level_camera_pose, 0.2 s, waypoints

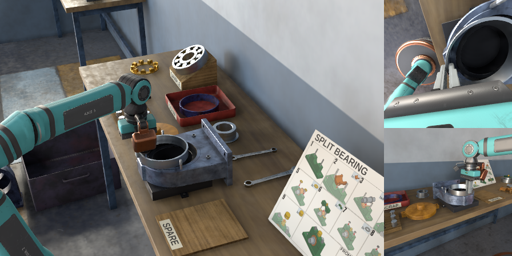R -207 932 1458, 0 100 0, 94 0 33, 7. Camera 1054, -2 50 86, 100 5 0
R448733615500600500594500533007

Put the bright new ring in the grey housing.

R451731615501600501595499533000
